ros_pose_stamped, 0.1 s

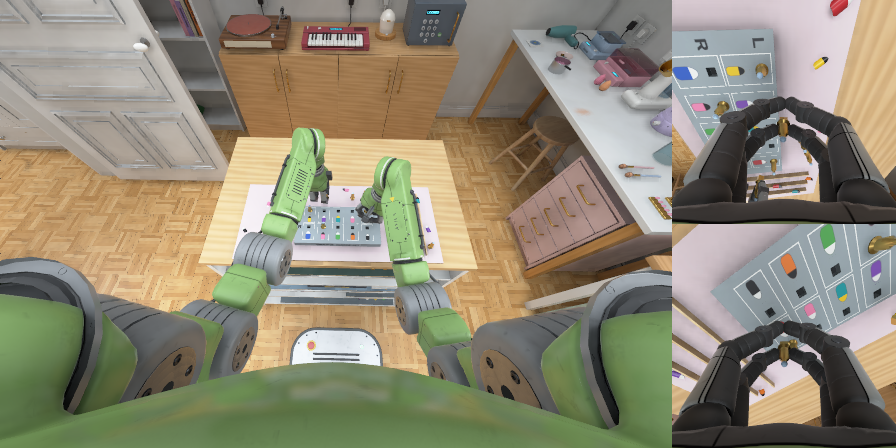R 523 -101 86, 15 11 -98, 48 86 16, 0, tips 18 -7 146, 18 7 146, -18 12 146, -18 -12 147. L 593 63 94, 8 -8 -99, 99 -5 9, 0, tips 18 8 146, 18 -5 146, -18 -13 146, -18 12 146. Base. Camera 99 1 782, 48 1 -88, 2 -100 0
right_pose: {position: {x: 0.5226, y: -0.1012, z: 0.0858}, orientation: {x: 0.254, y: 0.963, z: 0.070, w: 0.057}}
right_gripper: {position: 0.0000}
right_thumb: {thumb_x: 0.0184, thumb_y: -0.0067, thumb_z: 0.1459}
right_index: {index_x: 0.0184, index_y: 0.0066, index_z: 0.1459}
right_middle: {middle_x: -0.0184, middle_y: 0.0119, middle_z: 0.1465}
right_ring: {ring_x: -0.0184, ring_y: -0.0121, ring_z: 0.1465}
left_pose: {position: {x: 0.5932, y: 0.0632, z: 0.0938}, orientation: {x: 0.726, y: 0.685, z: 0.004, w: 0.057}}
left_gripper: {position: 0.0000}
left_thumb: {thumb_x: 0.0184, thumb_y: 0.0077, thumb_z: 0.1462}
left_index: {index_x: 0.0184, index_y: -0.0052, index_z: 0.1459}
left_middle: {middle_x: -0.0184, middle_y: -0.0125, middle_z: 0.1462}
left_ring: {ring_x: -0.0184, ring_y: 0.0116, ring_z: 0.1461}
base: {forward: 0.0000, left: 0.0000, turn_left: 0.000}

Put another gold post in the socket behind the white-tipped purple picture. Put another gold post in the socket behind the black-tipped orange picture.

right_pose: {position: {x: 0.4976, y: -0.0704, z: 0.0820}, orientation: {x: 0.108, y: 0.988, z: 0.078, w: 0.081}}
right_gripper: {position: 0.0005}
right_thumb: {thumb_x: 0.0184, thumb_y: -0.0050, thumb_z: 0.1451}
right_index: {index_x: 0.0184, index_y: 0.0044, index_z: 0.1447}
right_middle: {middle_x: -0.0184, middle_y: 0.0065, middle_z: 0.1444}
right_ring: {ring_x: -0.0184, ring_y: -0.0068, ring_z: 0.1445}
left_pose: {position: {x: 0.5822, y: 0.0714, z: 0.0958}, orientation: {x: 0.580, y: 0.811, z: -0.009, w: 0.074}}
left_thumb: {thumb_x: 0.0184, thumb_y: 0.0050, thumb_z: 0.1451}
left_index: {index_x: 0.0184, index_y: -0.0023, index_z: 0.1449}
left_middle: {middle_x: -0.0184, middle_y: -0.0077, middle_z: 0.1444}
left_ring: {ring_x: -0.0184, ring_y: 0.0073, ring_z: 0.1443}
base: {forward: 0.0000, left: 0.0002, turn_left: 0.000}
